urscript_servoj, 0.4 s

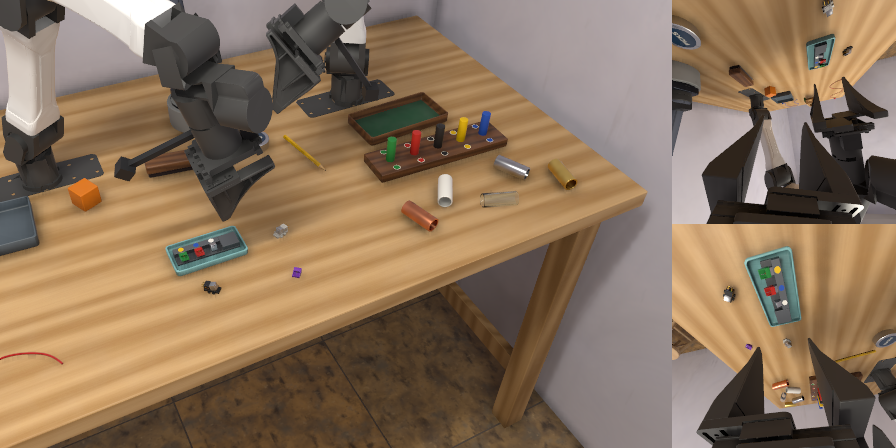R joints 35 18 87 65 76 -52, 359 -83 101, -1 29 -96, -100 4 2, 60. L joints 31 -11 110 56 43 -79, 276 59 184, -12 -78 -61, 88 -38 30, 50. Camera 1088 -295 756, -64 36 -68, 47 88 3
servoj([0.6079, 0.3191, 1.5142, 1.1425, 1.3290, -0.9009]) # right
rq_move(51) # right
servoj([0.5425, -0.1947, 1.9127, 0.9723, 0.7496, -1.3787]) # left
rq_move(86) # left

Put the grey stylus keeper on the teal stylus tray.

halt
